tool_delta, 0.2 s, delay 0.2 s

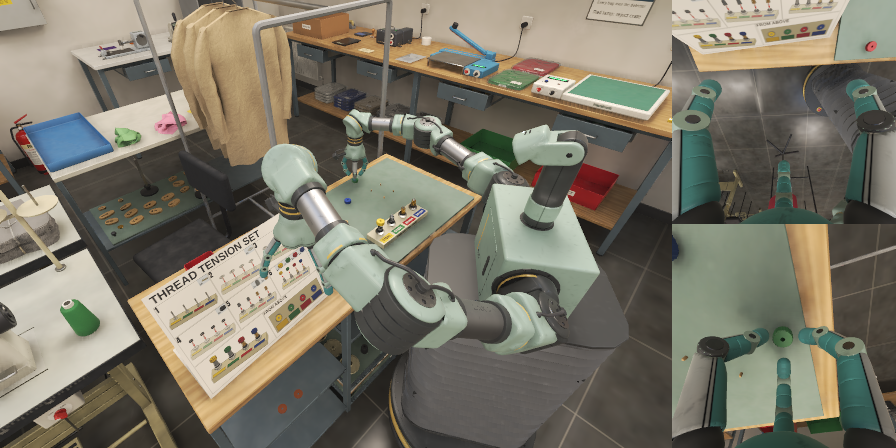R 59 813 1252, 0 100 0, 3 0 100, 39, tips 0 -28 146, 24 14 147, -24 14 146. L -82 539 487, 0 100 0, 33 0 94, 142, tips 0 82 147, 71 -41 147, -71 -41 147. Base. Camera 1664, -2 66 75, 100 3 0

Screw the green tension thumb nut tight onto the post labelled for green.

R499499522500500500501t500500500i500500500m499500500 L500500500500500500500 B500500500
